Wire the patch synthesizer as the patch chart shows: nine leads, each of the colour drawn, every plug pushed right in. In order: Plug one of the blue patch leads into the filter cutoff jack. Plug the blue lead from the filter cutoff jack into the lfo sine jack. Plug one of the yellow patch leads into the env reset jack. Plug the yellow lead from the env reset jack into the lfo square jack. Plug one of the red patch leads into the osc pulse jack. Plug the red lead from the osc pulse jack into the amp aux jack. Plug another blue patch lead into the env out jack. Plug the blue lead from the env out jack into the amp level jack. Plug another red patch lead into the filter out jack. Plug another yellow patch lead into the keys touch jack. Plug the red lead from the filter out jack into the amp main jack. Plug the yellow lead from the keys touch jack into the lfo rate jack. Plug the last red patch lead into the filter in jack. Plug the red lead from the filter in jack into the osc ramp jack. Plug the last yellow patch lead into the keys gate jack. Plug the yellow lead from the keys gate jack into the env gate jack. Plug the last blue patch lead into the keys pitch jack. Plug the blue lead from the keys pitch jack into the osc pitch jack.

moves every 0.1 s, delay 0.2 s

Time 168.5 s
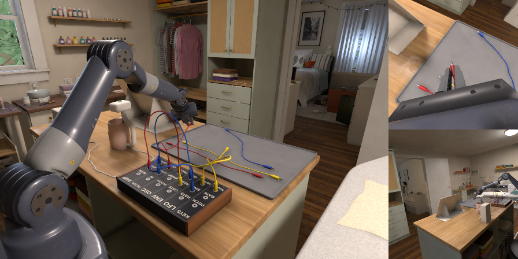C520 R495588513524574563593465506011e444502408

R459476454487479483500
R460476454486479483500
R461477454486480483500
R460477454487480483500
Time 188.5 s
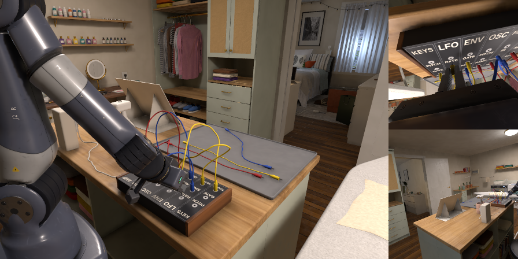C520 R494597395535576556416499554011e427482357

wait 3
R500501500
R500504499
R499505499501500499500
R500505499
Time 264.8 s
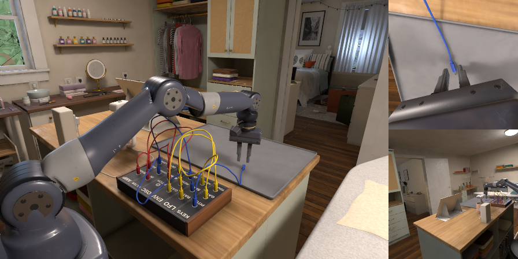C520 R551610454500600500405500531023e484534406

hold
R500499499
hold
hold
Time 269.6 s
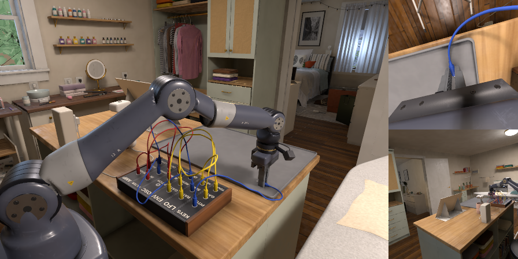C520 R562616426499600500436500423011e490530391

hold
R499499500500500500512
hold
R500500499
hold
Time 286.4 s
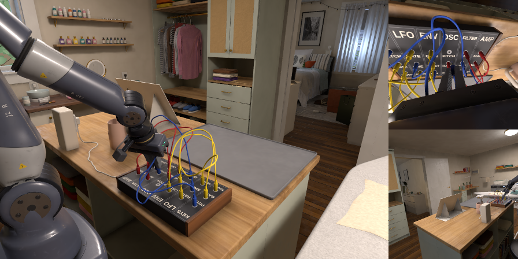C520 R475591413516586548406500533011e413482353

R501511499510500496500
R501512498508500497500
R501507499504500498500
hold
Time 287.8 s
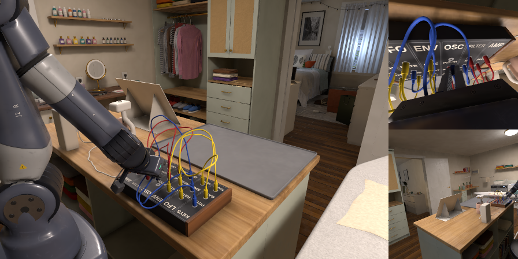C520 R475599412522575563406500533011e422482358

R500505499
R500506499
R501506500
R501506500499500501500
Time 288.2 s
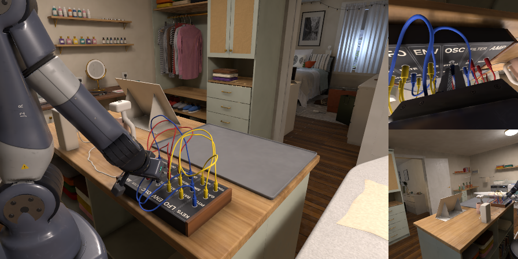C520 R474601412522575563406500533011e425482359

R501506500
R501507500
R501508500
R501508500
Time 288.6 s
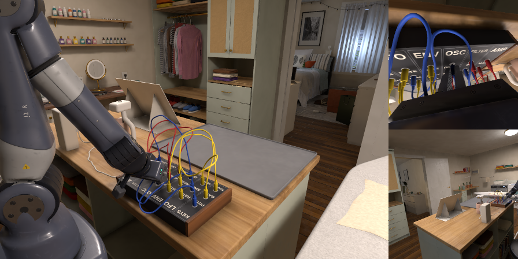C520 R474602412521575563405499533011e428482361

hold
R501500500499500500500
hold
hold
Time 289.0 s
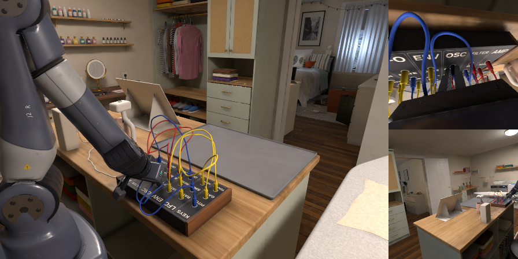C520 R474603412521575563405499533011e429482361

hold
hold
hold
R501500500500501500500
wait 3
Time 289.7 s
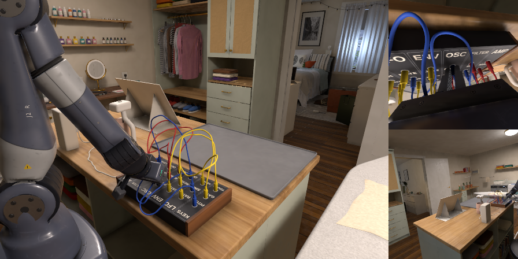C520 R474603412521575562406499533011e429482361

R501501500
R501502499
R501503499
R501504500
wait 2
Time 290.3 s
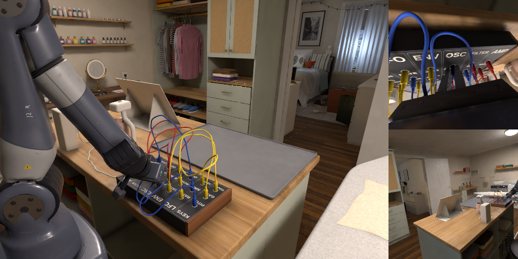C520 R474603412521574563406499533011e429482361

R501503500
R501502500
hold
hold
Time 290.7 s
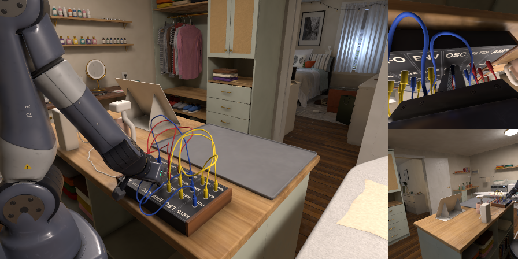C520 R474603412522575563406499533011e429482361

hold
R501500500500500500500
hold
hold
hold
R500500500
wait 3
R500500500500500500515
R501500500
R501501500499500500500
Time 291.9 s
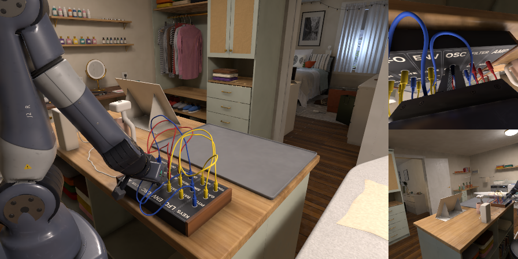C520 R474603412522575563406500533011e429482361

hold
R499497498
R497488490
R494479483
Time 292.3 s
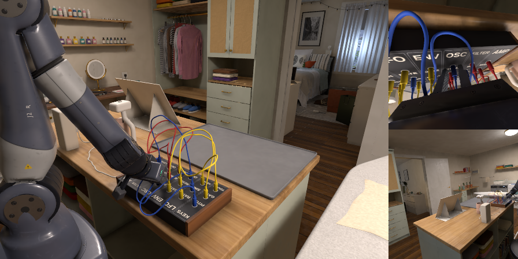C520 R475603412522575562406500533026e428482361

R492475481497500502500
R491474483493499503500
R492471486491499504500
R492467489489500504500
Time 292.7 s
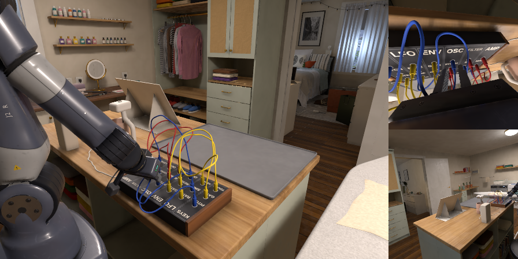C520 R472594405521577560406499533026e407482353

R491460492487500505500
R491452494485500505500
R493446496484500505500
R495444498484500506500
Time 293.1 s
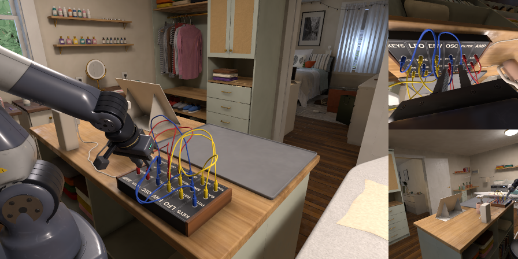C520 R468578401516587546406499533026e389487343

R496446499485500506500
R497453500487500505500
R497463500490499504500
R498475501493499504500
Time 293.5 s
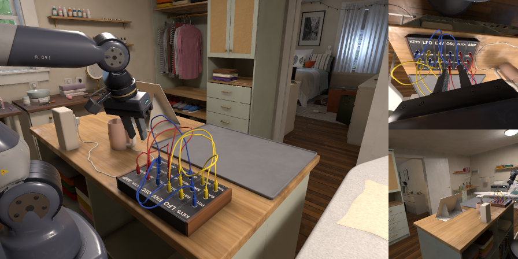C520 R466555400510596526406500534026e391487338

R499488501
hold
hold
R500500501499500500500
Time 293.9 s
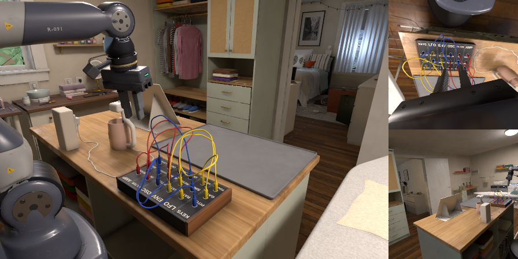C520 R466546400506598517406500533026e394486339

hold
R501500500
hold
hold
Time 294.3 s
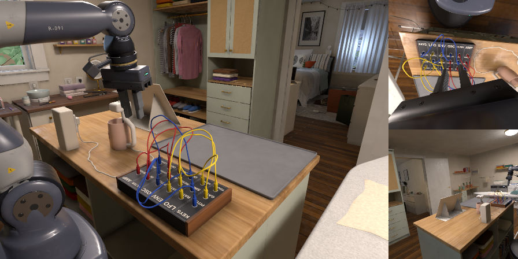C520 R465546400506598516406500533026e395486338

hold
hold
hold
hold
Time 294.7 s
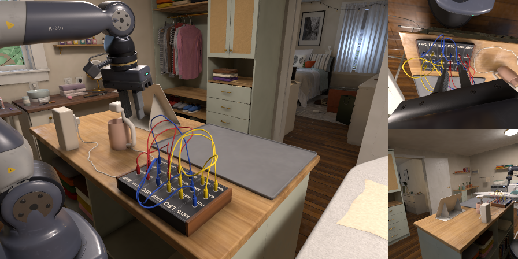C520 R466546400506598516406500533026e395486339

hold
hold
hold
hold
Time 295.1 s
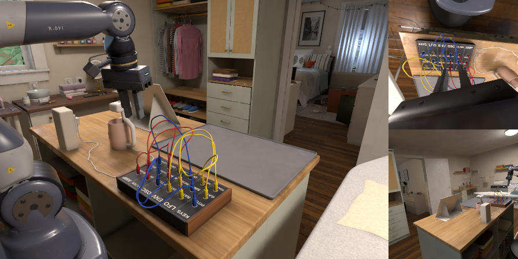C520 R466546400506598516406500533026e395486339

done
